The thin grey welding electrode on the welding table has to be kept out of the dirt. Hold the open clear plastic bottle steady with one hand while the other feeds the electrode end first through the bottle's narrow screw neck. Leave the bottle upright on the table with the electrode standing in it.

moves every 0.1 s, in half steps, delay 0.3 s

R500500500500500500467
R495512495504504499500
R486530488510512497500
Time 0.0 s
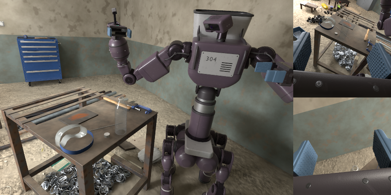C522 R468510491535512407407498464094e476585554 L606528405403506522521492597094e708580431

R479550481517518494500
R472564474521524491500
R470572470523528493500
R470574472525528493500
R470574474525528491500
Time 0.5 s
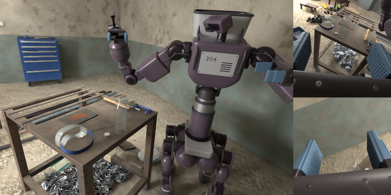C522 R463520487524521405403505476062e480587559 L606528405403506522521492597094e708580431

R468574474525528491500
R468574472525528493500e510502515
R470572472525528493500e505500509
R470572474525528491500e501496510
R470572476525528491500e497494506
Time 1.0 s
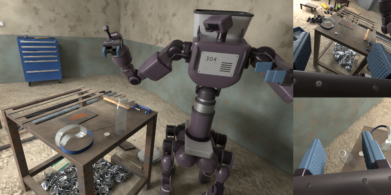C522 R455540479502542409401515505061e484589565 L606528405403506522521492597094e708580431

R470572474525528493500e494494501
R470574474525528493500
R471574478525528493500
R473576477525528491500
R473582477525528491500
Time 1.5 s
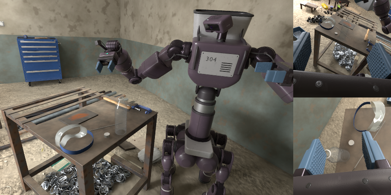C522 R446563471483564426409519537061e484588566 L606528405403506522521492597094e708580431

R475588481525528493500
R478592485525528493500
R480596485525528491500e498514470
R482602486525526491500e502518467
R485606490523526493500e504520469
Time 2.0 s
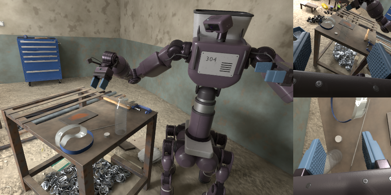C522 R439586465472581449424514564061e481587562 L606528405403506522521492597094e708580431

R485608496521526493500e508522471
R490610497521524493500e510524470
R494594499517520494500e510522472
R496574501514514496500
R498542500508508499500
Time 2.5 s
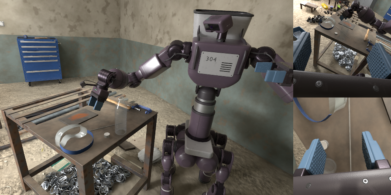C522 R435613463469591472441504580061e483593553 L606528405403506522521492597094e708580431

R500516500
R500502500
hold
R500500500500500500471
R500518500
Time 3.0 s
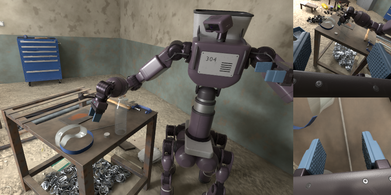C522 R434624463469593481447500585061e484595550 L606528405403506522521492597094e708580431

R498546502
R499564504
R499566504
R500556502
R498542502500500500500
R500526500
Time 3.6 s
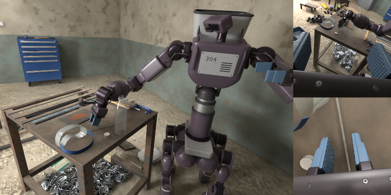C522 R434637464470593481447500585032e487598550 L606529405403506522521492597094e708581431

R500510500
R500504500
hold
hold
R500506500
R500508500
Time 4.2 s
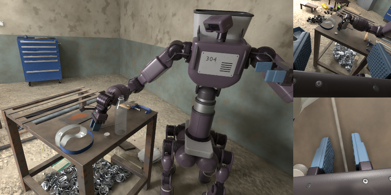C522 R434641464470593481447500585032e488599550 L606528405403506522521492597094e708581431

R500510500502500500500
R500512500502500500468e507508495
hold
hold
hold
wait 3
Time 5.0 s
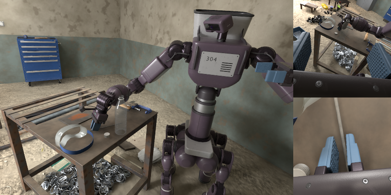C522 R434641463470593480447501585005e489600549 L606529405403506522521492597094e708581431

hold
R497488505502502500500 L487498506500500498460
R497460505502504500500 L475496511500500498460
R498420498500504500500 L466494519498502498460
R502396498498504500500 L463494521498502498500
R505390495496502501500e478476503 L459496522498502498472
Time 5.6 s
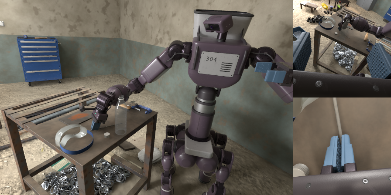C522 R434639464470594482448500585004e488599549 L604528406403507522521492597094e707580430

R513394494490496501500e484482504 L457496524498502498500
R525406491482488502500 L459496524497500496500
R535420489475480506500 L459494522497500496500
R539430489471476506500 L459494522
R541436488471476506500 L459494524498502498500
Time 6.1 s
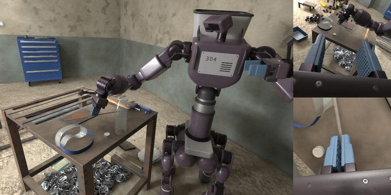C522 R436612463469592476447504585004e483594552 L593527412403509523523494597052e701577425

R541438488471476506500 L459494522497502496500
R541436488470476504500 L459496522
R541436488470476504500 L459496524498502498500
R543436488469476506500e521516509 L459494524497502496500
R543438488469476506500 L459494522
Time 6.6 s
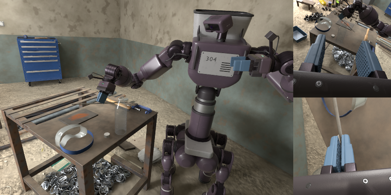C522 R447593460472580446429521568004e487595559 L582525418404512524524495597052e693573419

R541438490471476506500 L459494522498500498500
R541440490471476506500 L459494522497502496500
R545444490470476504500 L459496522
R545448490470476504500 L459496522498500498500
R545450492471478506500 L459494522498500498500
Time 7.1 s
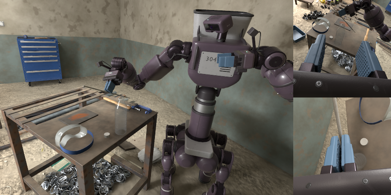C522 R459576457484559421415532542004e491598561 L570524424404515525525496597052e683568414

R548454494469478506500 L459494522497502496500
R548458494469476506500 L459494522
R547464492471476506500 L459494522498502498500
R550468493470476504500 L459494524497502496500
R552470493470476504500 L459496522
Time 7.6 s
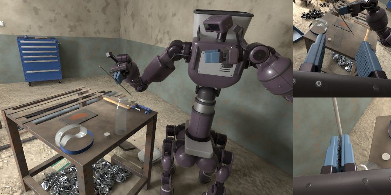C522 R472562455500534406407536512004e497603560 L559522431405518526526497596052e672564411

R552474495471476506500 L459494522498500498500
R552480495471478506500e541532474 L459494522498502498500
R552484495468478504500 L459494522497502496500
R554486495468476504500 L459496522
R554490497471476506500 L459494524498500498500
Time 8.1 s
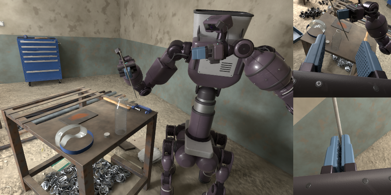C522 R485554454521507403406529482004e505610555 L547520437406521527528498596052e659560409

R554492497471478506500 L459494522498502498500
R554492497470478504500 L459494524497502496500
R554492497470476504500 L459494522
R550492497471476506500 L459494522498500498500
R542496498476482505500 L466496517498502498500
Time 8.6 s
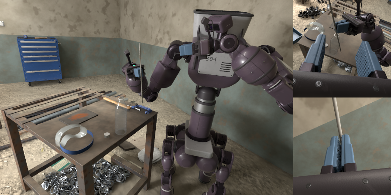C522 R500550453542481411412516456004e518618547 L535519443407524529529499596052e647555409

R530496500484488502500 L478498513
R518498500492492501500 L491498507
hold
R500500500
hold
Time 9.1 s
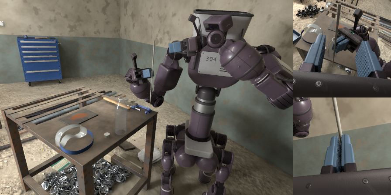C522 R512549452557465425421501439004e525621540 L527518448408526529530500595052e639552410

L496502501500500500488
L473508506
L447516511
L434522517
L436522517500498500500
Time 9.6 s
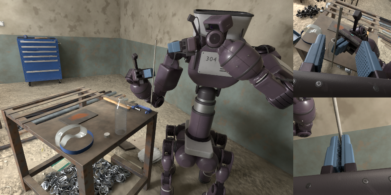C522 R512549452557465426421501439004e525621540 L524518448408526529530500595052e637552411

L447516513
L461512509
L478506505
hold
hold
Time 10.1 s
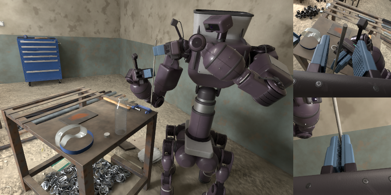C522 R512549452557465426421501439004e525621539 L509523452408526529530500595040e625552416

L502500500500500500460
hold
L500500500
hold
hold
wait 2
